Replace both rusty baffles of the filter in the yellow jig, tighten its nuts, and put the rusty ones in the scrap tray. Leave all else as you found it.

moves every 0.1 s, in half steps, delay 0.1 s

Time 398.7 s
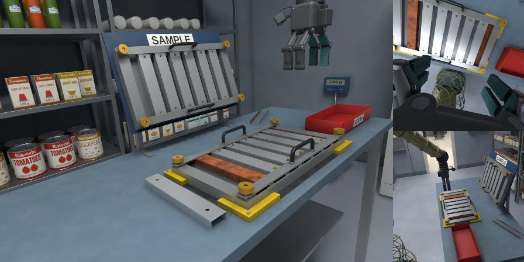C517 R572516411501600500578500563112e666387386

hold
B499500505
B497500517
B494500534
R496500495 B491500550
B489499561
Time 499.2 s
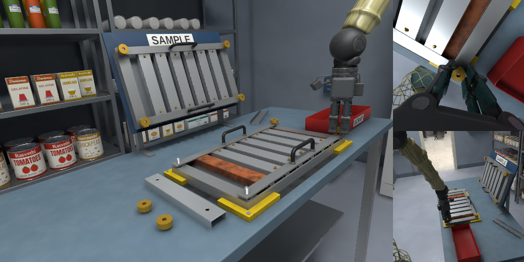C517 R605562427500600501536500593027e680410437

R502500499500382500500e556560563
R502500499502386499500e549558554
R502500499502388499500
R502500499502388499500e534548540
R502500499500390500500
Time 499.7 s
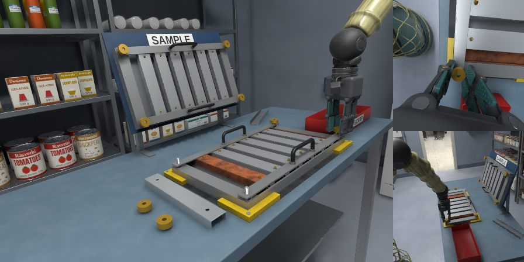C517 R605561427500600500435500576027e693425451

R502500499500390500500e528542532
R502500499500392500500e524540527
R502500499500394500500e523540525
R502500499500408500500
R502500499500448500500
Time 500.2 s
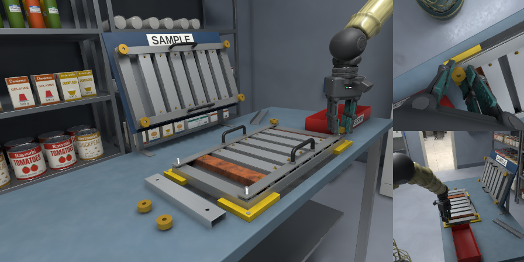C517 R606561427500600500401500487027e699434458

R502500499500500500513e500502500
R499500498500552500500e491486491
R499500498500590500500
R499498498500606500500e480462475
R499496498500608500500
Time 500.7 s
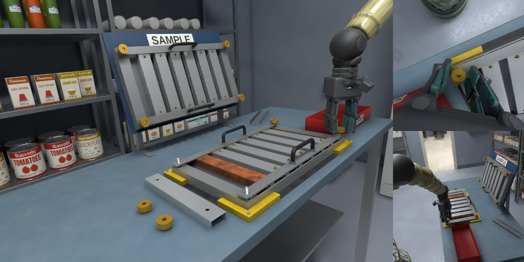C517 R606562427500600500402500519040e696430455

R502498499500610500500e475460471
R500500500500610500500
R499500498500612500500e466456463
R499498498500612500500
R500498497498614501500
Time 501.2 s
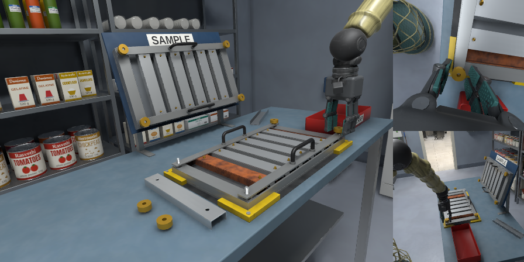C517 R605562427500600500466500594040e688418445

R500498500498614501500e454448447
R500498500500616500500
R500500500499618498500e442450436
R499500498499620498500
R500500500500620500500e439458428
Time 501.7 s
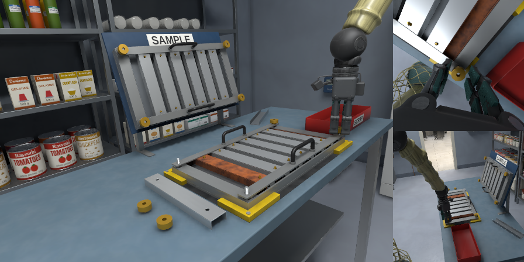C517 R606562426500600500567500574040e672404428

R500498500500620500500
R500498497498620501500
R500498500500620500500e440472430
R500500500500620500500
R500500500500620500500
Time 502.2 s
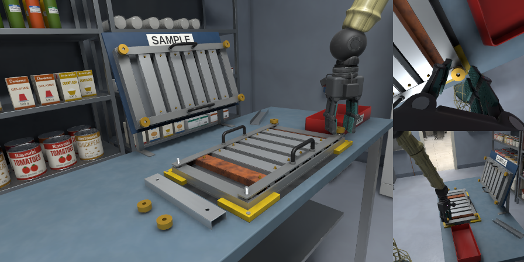C517 R606561426500600500596500472040e656396409

R500500500500620500500e450488440
R500498500500620500500
R500498500500620503500
R500500500501596502500
R499500498500550500500
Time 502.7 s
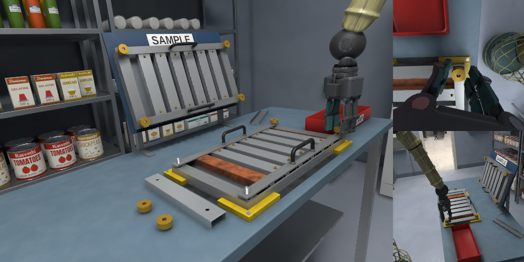C517 R606561427499600500517500402040e643394394

hold
hold
R502500499500496500481
R500498497500488500500
R500498500500450500500e525500529
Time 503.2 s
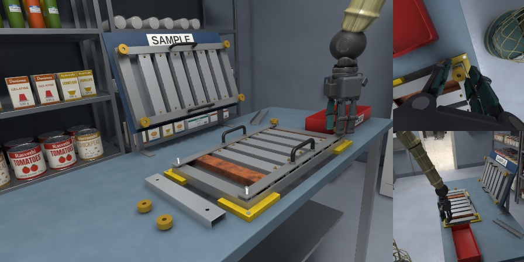C517 R606561426500600500506500400036e643394393

R500500500500408500500
R500500500500384500500e548504557
R500500500502380499493e553508563
R500500500502380499504
R500500500500380500500
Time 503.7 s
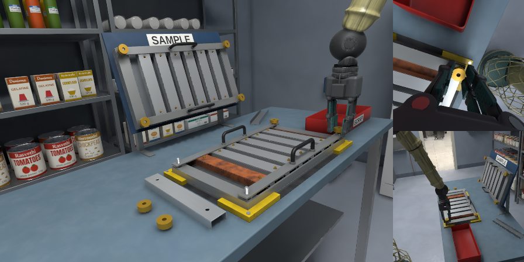C517 R606561426500600501582500443026e655395407

R500500500498380501500
R502500499500380500500e569528579
R500500497500380500500
R500500497499380498500
R500500497499380498500e570550583
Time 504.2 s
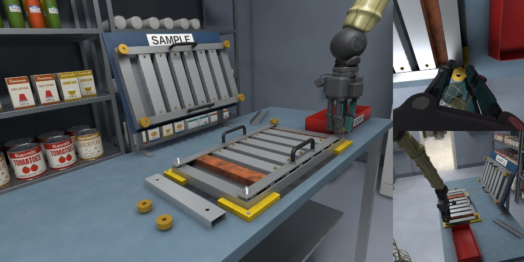C517 R606561427500600501587500550026e671402426

R500500497499380498500
R502500499500382500500e567558575
R500500497500384500500
R500500497500388500500e552558559
R500500497500390500500
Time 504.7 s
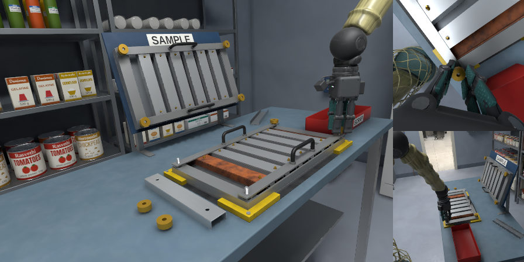C517 R606561427500600501495499600026e687417445

R500500497500390500500e540552545
R500500497500390500500
R500500497500390500500e531548537
R500500497500390500500
R500500497500390500500e525544529
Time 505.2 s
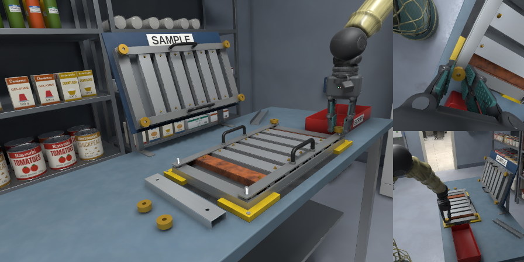C517 R606561427500600500412499548026e696429455

R500502497500394500500
R500502497500402500500e518536522
R500502497500440500500
R500502497500488500514
R500502497500544500500e491488491
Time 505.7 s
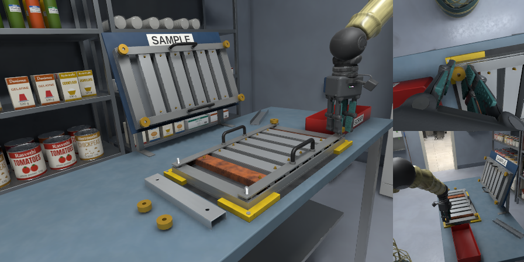C517 R606561427499600500403500474026e700436459

R500500497500584500500
R499498498500604500500e479464478
R499498498500610500500
R500500500497610500500e476460473
R500498500498610501500e476460470
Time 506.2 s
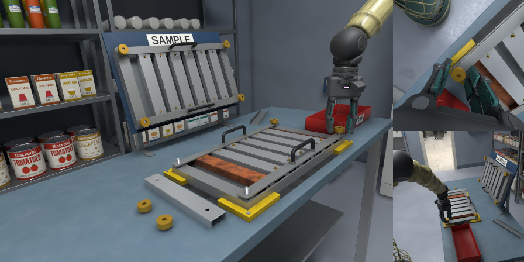C517 R606561426500600500415500553040e694427453

R500498500500610500500
R499498498500608500500e465454461
R499500498500610500500
R502500499500612500500e458450452
R500498500498614501500
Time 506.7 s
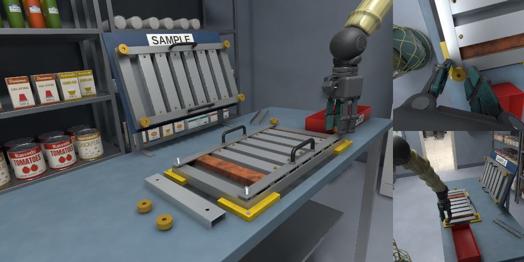C517 R606561427500600500501500600040e684414442

R499498498498618501500
R499498498500620500500e440448430
R499498498499620498500
R500498500498620501500
R501500502500620500500e433462425
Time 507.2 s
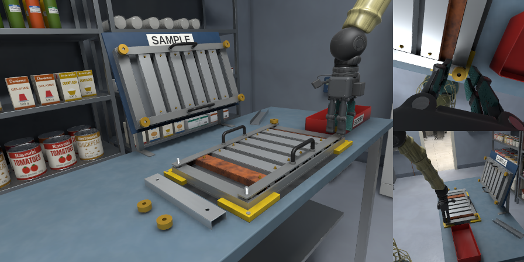C517 R605561426500600500590500544040e669401423

R499500498500620500500
R499500498500620500500
R500498500500620500500e446482435
R502498499498620501500
R500500500498620501500
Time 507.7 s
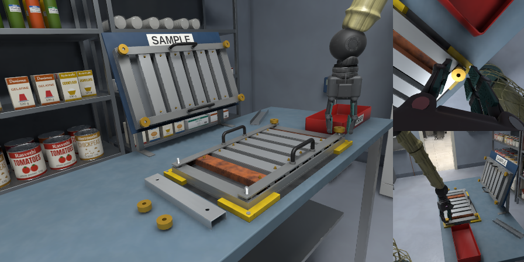C517 R605561426500600500578500438040e653395405

R500500500500620500500
R500498500500608500500e457496450
R499498498500564500500
R503500500500522500500
hold
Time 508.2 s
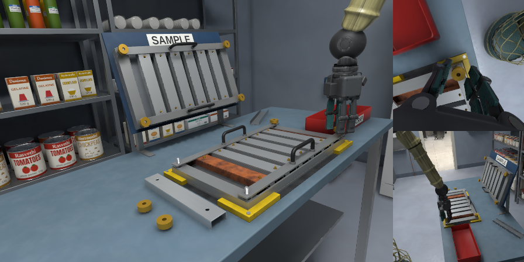C517 R606561426500600500505500400040e644394394

hold
hold
R499500498500498500481
R500500500
R500500500500488500500
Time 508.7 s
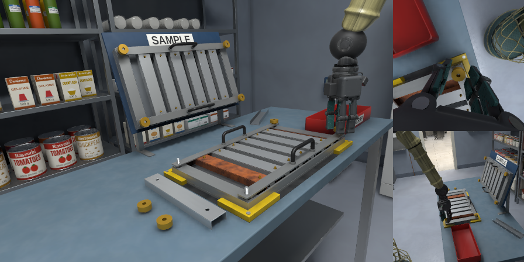C517 R606561426500600500505500400027e644394395

R500498500500450500500
R500498500500410500500
R500498500500390500494e550504555
R500498500500384500500
R500498500500382500500e560512566
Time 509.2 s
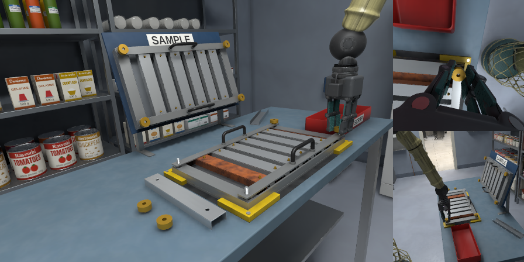C517 R606561426500600500566500425025e653395405

R499498498500382500500
R500500497500384500500e560522570
R500500497500384500500
R502500499500384500500e564534575
R502500499500384500500e568542577
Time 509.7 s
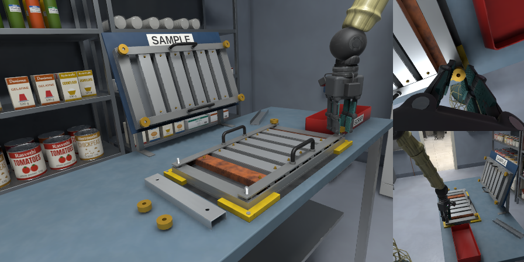C517 R606561427500600500597500524025e669401424

R500500497502384499500e567548575
R500500497502384499500
R500498497500382500500
R500494497500384500500e560556566
R502492499502386499500
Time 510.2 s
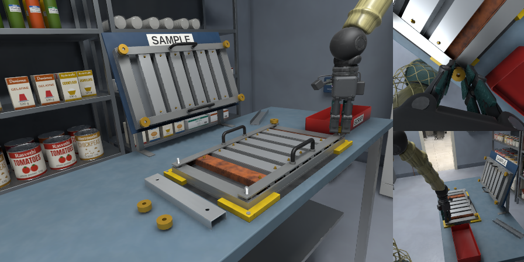C517 R605561427500600500523500597025e686414442

R502494499500392500500e544550547
R500496497500430500500
R500498497500474500500
R499498498
hold
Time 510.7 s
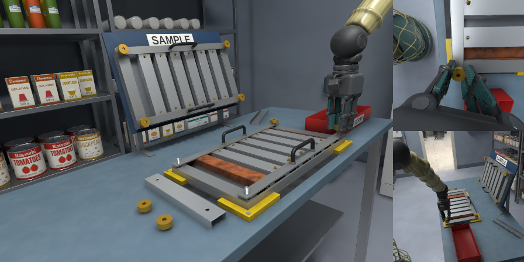C517 R606560427500600500461500592025e692421448

hold
hold
R500496500
R500490497e510502500
R500482497
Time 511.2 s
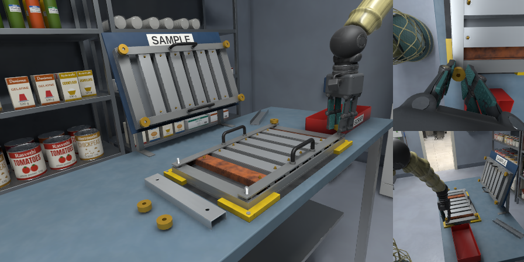C517 R606559427500600500461500592025e693421448

R500478500
R496474505500504500500
R495474514500508500500
R487478534500520500500
R479486557500534500500e500504503
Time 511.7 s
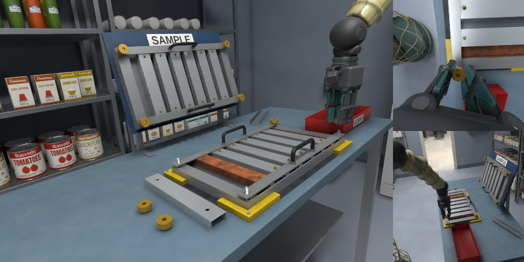C517 R605553429499600500465500594025e696419447

R468496582500546500500e487508507
R462504601500556500500e475510506
R459506608500562500500e466510505
R461506610502562499500e460512506
R459512608503562500500e454514508
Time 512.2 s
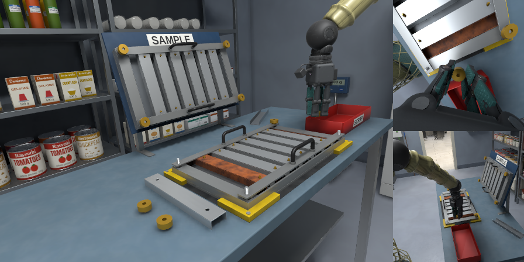C517 R596553453500600499513501599025e690422450

R462522604501560502500
R467536591501552502500
R473544571503542500500
R483548544503528500500
R490546524501516502500e471528511
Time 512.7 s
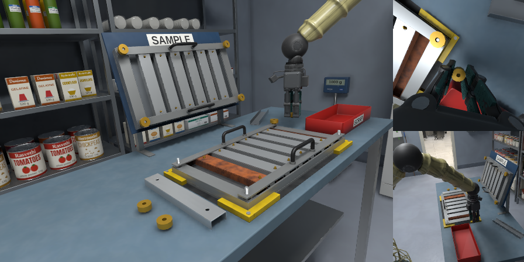C517 R587562477500600500557500582025e676429452

R497540510e481524511
R498532504e486518508
R499522498e488510504
R499512496e494506502
R500504497e497504502
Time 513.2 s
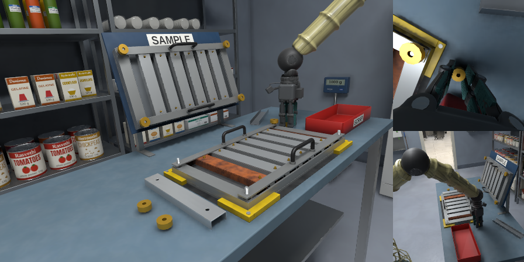C517 R586571480500600500560500580025e673433454

Re498502501
hold
hold
hold
hold
R500498497
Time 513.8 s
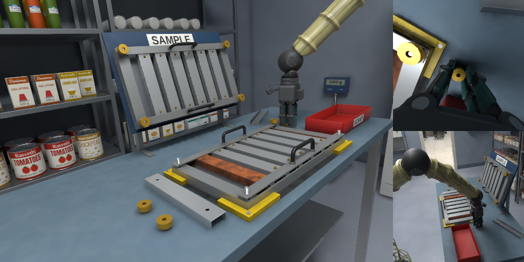C517 R586571479500600500560500580025e673434454

R499498496
hold
hold
hold
R500498500500500500515
hold
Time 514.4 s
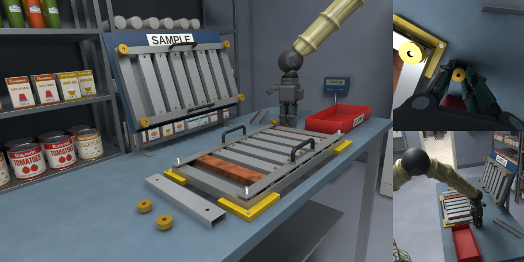C517 R586571479500600500560500580026e673433454

hold
hold
R500496497
R502488499
R499472498500506500500
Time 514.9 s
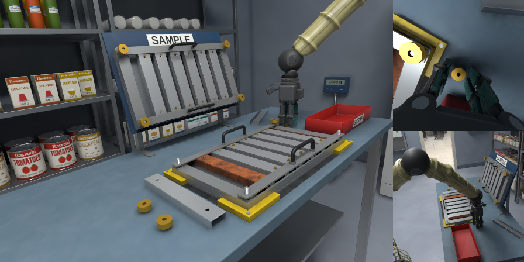C517 R586570479500600500560500580040e673433454

R496458498500514500500e508478487
R491446494500532500500e501466477
R487442489500554500500e487456465
R482446486500580500506e468446452
R477458482499600498500e448446441
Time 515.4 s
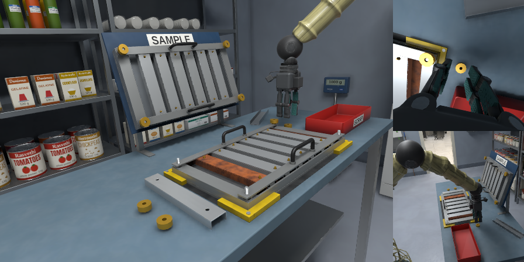C517 R584557477499600500587501550042e671423446

R473470483499612498500e433450435
R473482483500614500500e427458432
R473488483500616500500e423464430
R474488481498616501500e421470428
R473490483500616500500e422474426
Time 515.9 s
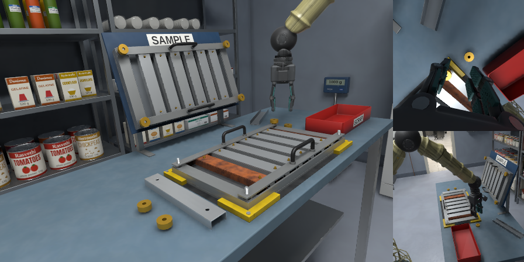C517 R577552473500600500586500448046e652412428

R473490483500616500500
R474490484500608500500
R477490485500596500500e438492434
R483492487500576500500
R490496493501552502500
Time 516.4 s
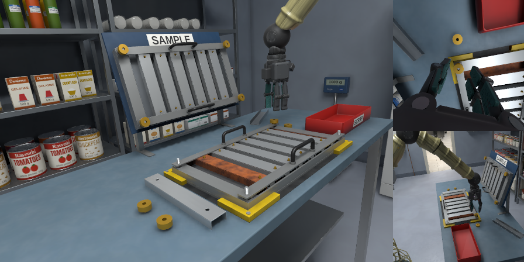C517 R570550469500600500510500400046e634409410

R495498496501528502500
R499498498500510500500
hold
hold
R499500498500500500500
R500504497
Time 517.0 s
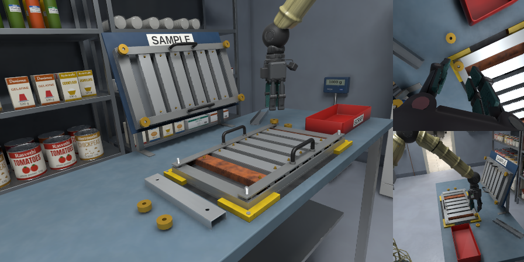C517 R569549469500600500497500400046e631408407

R500508497
R500516500
R500526500
R500534500
R499538498
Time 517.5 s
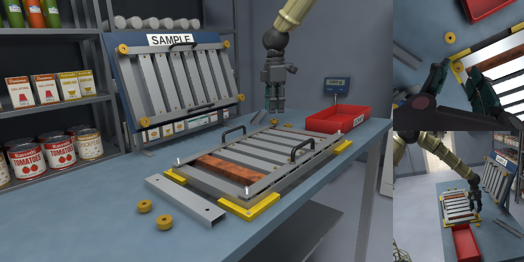C517 R569554468500600500497500400046e629411409

R499536498
R502528499
R502520499
R500514500
Re504504512
